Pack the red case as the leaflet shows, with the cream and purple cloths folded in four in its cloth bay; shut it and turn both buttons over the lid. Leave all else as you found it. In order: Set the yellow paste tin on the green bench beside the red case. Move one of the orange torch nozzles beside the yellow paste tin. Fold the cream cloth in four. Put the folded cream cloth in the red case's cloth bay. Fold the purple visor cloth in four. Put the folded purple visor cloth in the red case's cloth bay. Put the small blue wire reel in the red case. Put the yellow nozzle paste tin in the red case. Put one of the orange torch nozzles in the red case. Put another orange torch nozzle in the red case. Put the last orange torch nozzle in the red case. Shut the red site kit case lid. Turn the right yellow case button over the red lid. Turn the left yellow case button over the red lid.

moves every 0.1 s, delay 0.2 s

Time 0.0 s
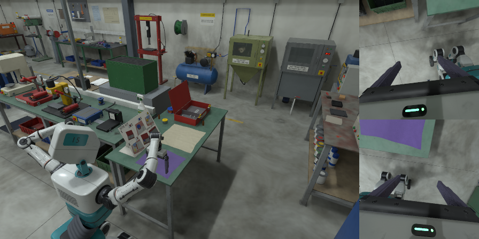C530 R461754520500600500588500452128e456700447 L294767586500600500588500452128e233717545

hold
R500498500 L500498500
R500492500e500492500 L500492500e500492500
R500484500e500483500 L500484500e500484500
R500478500e500479500 L500478500e500479500
R500474500e499478501 L500474500e501477499
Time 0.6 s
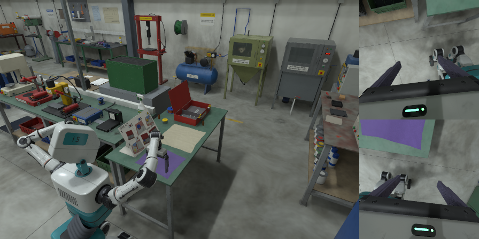C530 R461751521500600500588500452128e456698447 L294765586500600500587500452128e233716545

R500476500e499478501 L500476500e501477499
R500478500e499479500 L500479500e500479500
R500480500e500480500 L500480500e500480500
R500481500e500480500 L500481500e500480500
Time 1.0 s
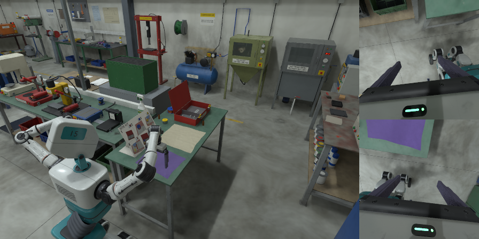C530 R461741520500600500588500452128e456689447 L294754586500600500587500452128e233706545

R500482500e501480500 L500481500e500480500
R500480500e500480500 L500480500e500480500
R500480500e500480500 L500480500e500481500
R500484500e501481499 L500484500e499482501
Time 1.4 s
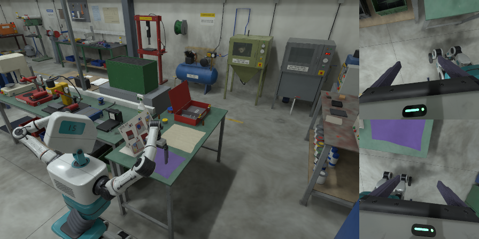C530 R461732520500600500588500452128e456680447 L294745586500600500587500452128e233697545

R500490500e502486499 L500490500e498487501
R500497500
L500500500
hold
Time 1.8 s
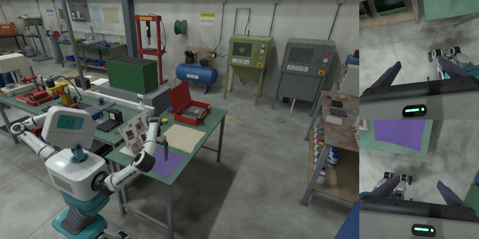C530 R461726520500600500588500452128e456672447 L294739586500600500588500452128e233689545

hold
hold
B500500496
B499500488
B498500477
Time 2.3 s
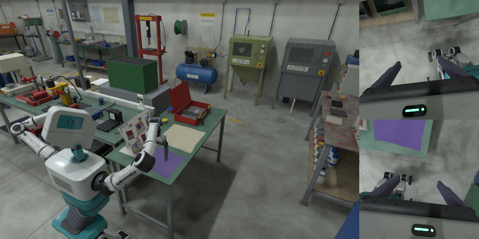C530 R461726520500600500588500452128e456672447 L294740586500600500587500452128e233689545

B496500468
R500500499 L501500500 B496500459
B495500451
R501500499 B495500444
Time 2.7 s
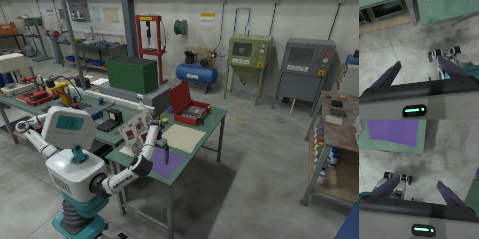C530 R463726510500600500584500445128e454672439 L302740588500600500583500445128e237689551

L501499500 B494501437
B493501431
B492500427
B493500424
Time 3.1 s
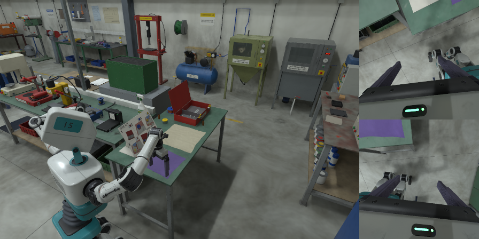C530 R466726485500600500573501431128e445672418 L322739591500600500572500431128e250689566

R500500499 B493501421
B492501420
B492500420
B492500421
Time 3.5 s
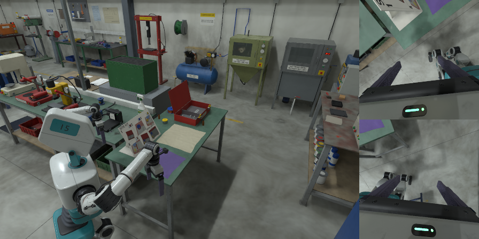C530 R463726453500600501554501416128e427672393 L348740590500600500554500416128e272689582

B493501424
B493501428
B493501432
B494500438
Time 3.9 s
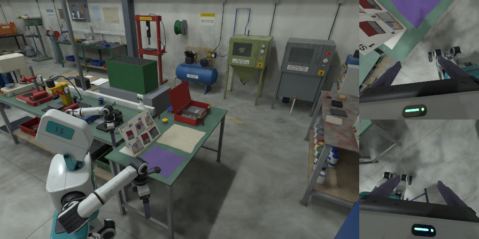C530 R452726422500600501533501406128e402672373 L373739583500600500533500405128e297689593

L500500500 B495500445
R501500501 B495500452
B496500460
B497500469
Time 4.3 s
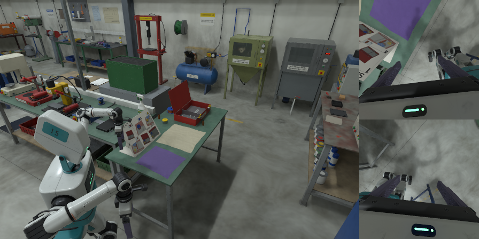C530 R439726401500600501515501401128e380672361 L390740573500600500515500401128e319689597

L500500500 B498500479
L499500501 B499500489
R500499501 B502500495
B508500494
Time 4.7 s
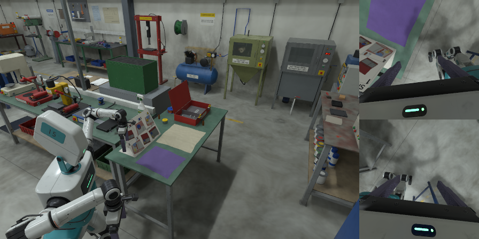C530 R432726392500600501507501400128e368672356 L397740568500600500506500400128e330689598

R501501501 B518500489
B528500482
B538499476
R501500499 B546499470
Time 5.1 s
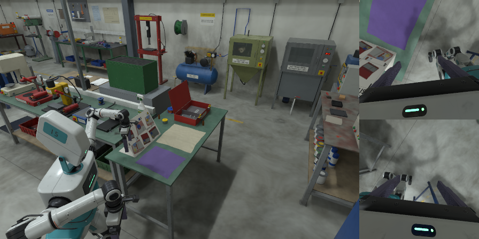C530 R435726390500600500504500400128e369672356 L405739567501600500504500400128e336689598

B553498466
B559498462
L501500499 B563498460
B566498458
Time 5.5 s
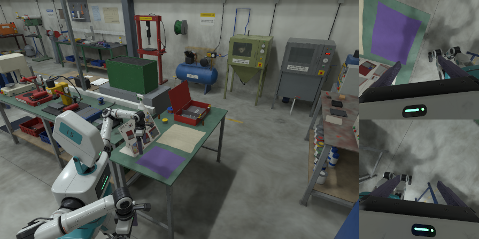C530 R448726381500600500495500400128e378672354 L435739560500600500494500400128e367689597

L501500500 B567497457
B567497456
B565497458
B562498460
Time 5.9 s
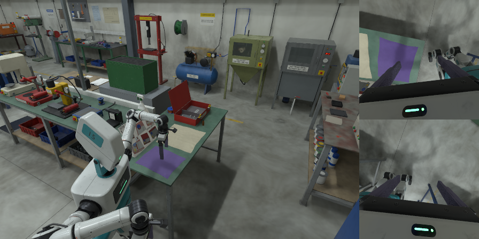C530 R465726367500600500482500402128e392672348 L475740545500600500481500402128e412689592

L499500500 B557498463
B551498467
B544499472
B535499477
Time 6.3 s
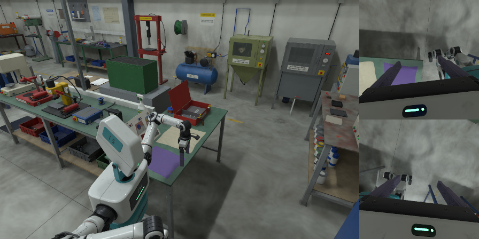C530 R479726351500600500470501405128e404672342 L510740528500600500470500405128e454689581

B526499483
R499499501 L498499501 B516500490
hold
B503500502
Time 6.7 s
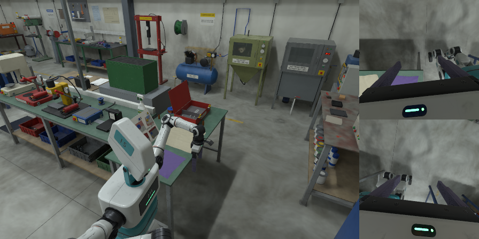C530 R485726342500600501464501407128e411672337 L528740516500600500464500407128e478689572

L499500501 B505500507
R501501499 B511500512
B516500516
B520500521
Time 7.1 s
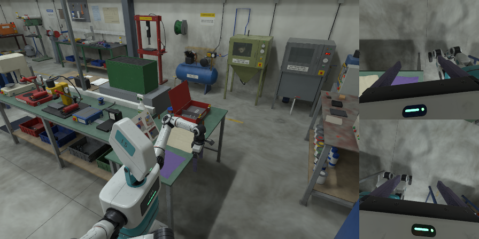C530 R488726342500600500465500406128e414672336 L528739517500600500465500406128e480689571

L500500500 B524501526
B529501530
R502500501 B533501535
B536501539
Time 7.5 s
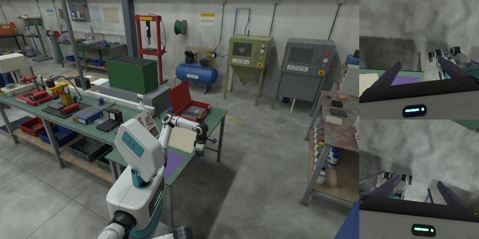C530 R505726344500600500472500404128e429672333 L533739521500600500472500404128e480689572

B539502543
L500500501 B543502547
B547502552
B551502556
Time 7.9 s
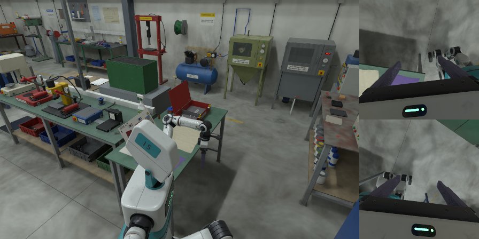C530 R534726350500600500484500401128e458672330 L539739529500600500484500401128e481689573

L500500500 B554503559
B556504561
B559504564
B562504568
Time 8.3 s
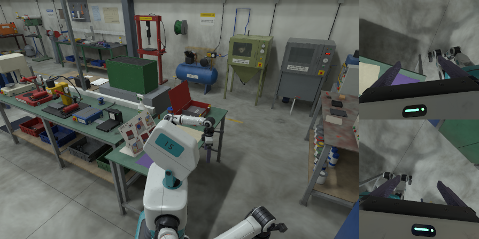C530 R572726364500600500501500400128e500672331 L546739541500600500501500400128e481690574

L500501500 B564504571
L500501501 B566504573
R500500501 B568504574
B570505576
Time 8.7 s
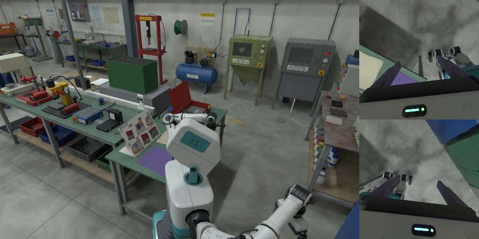C530 R614726389500600500522500402128e549672342 L552740557500600500522500402128e481690576

B572505578
B573505580
B573506581
L499500500 B574506581
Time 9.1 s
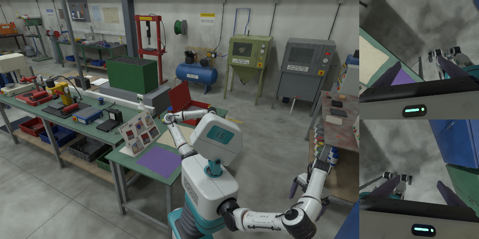C530 R654726427500600500544500410128e602672366 L555740576500600500544500410128e481690578

B575506581
B575505582
B574505582
B574506581
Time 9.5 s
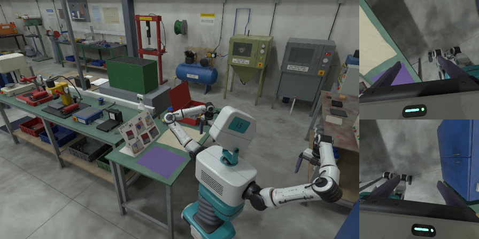C530 R686726477500600500565500424128e650672404 L552739596500600500565500424128e481690580

B573506580
B572505579
B571505578
B570505576
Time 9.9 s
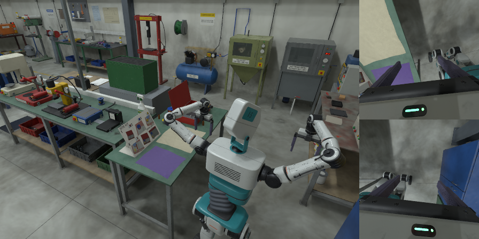C530 R704726533499600500582500443128e687672453 L545740615500600500582500442128e479690582

B568505574
B566504573
B564504570
L500500500 B561504567
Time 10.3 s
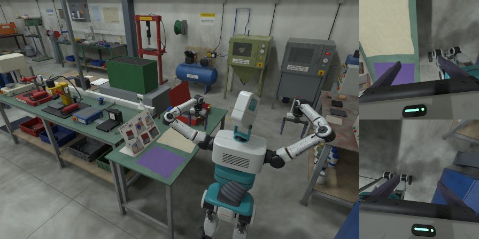C530 R707726587499600500593500463128e710672506 L534740631500600500593500463128e478690583

B559503564
B556503562
B553503559
B550503555
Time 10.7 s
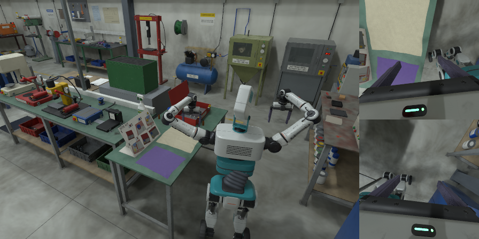C530 R701726634500600500598500483128e719672557 L522740642500600500598500482128e477690584

B547502551
B543501547
B539501543
B535501538
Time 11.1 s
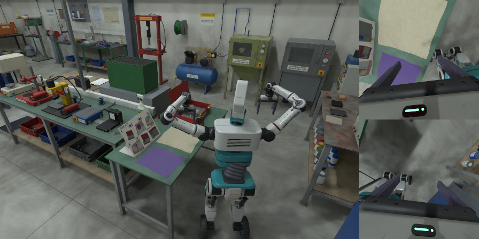C530 R688726671500600500600500499128e719672599 L510740649500600500600500499128e475690585

R500499499 L500500500 B531501534
B528501530
B524501526
B519500521
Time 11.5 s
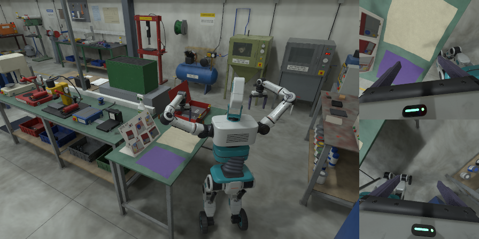C530 R676726694500600500599500510128e715672628 L502740653500600500600500510128e474690585

R500500499 B514500516
R501500498 L501499500 B510500511
R501500499 B506500506
L500500500 B502500503
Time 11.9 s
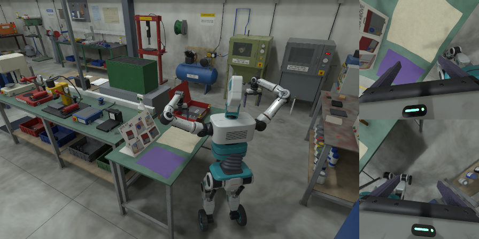C530 R668726707500600500599500517128e710672646 L497740655500600500599500516128e474689585

B501500506
B502500515
B504500524
R499500501 B505500533
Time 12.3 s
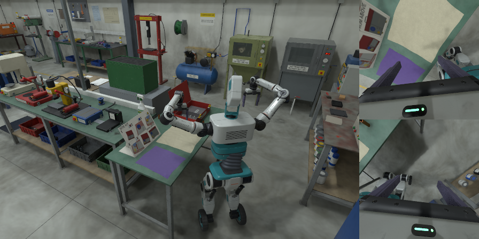C530 R667726708500600500598500518128e710672647 L496739653500600500598500518128e474689584

L500500499 B506500541
R499500500 B507501548
B509501555
L499501500 B510500561
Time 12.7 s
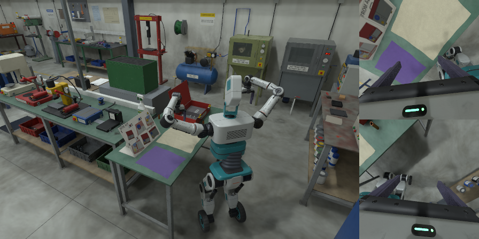C530 R654726717500600500596500529128e704672659 L490739644500600500596500528128e476689574

B510500567
R500500500 B511501572
B511501575
L499500499 B512501578
